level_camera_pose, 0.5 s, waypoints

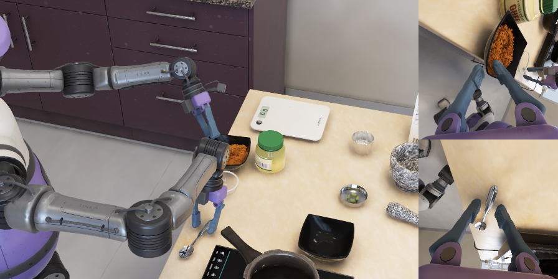R -62 1302 1180, -14 96 -24, 86 0 -51, 30. L -40 1274 1509, 37 73 -57, 40 -68 -61, 18. Camera 1326, -2 65 76, 100 4 0
R484826545486596476586500449030 L490818627537573443540432439018

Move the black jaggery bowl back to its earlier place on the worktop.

R483815555496597477588493453038 L487814632538573443540431439038
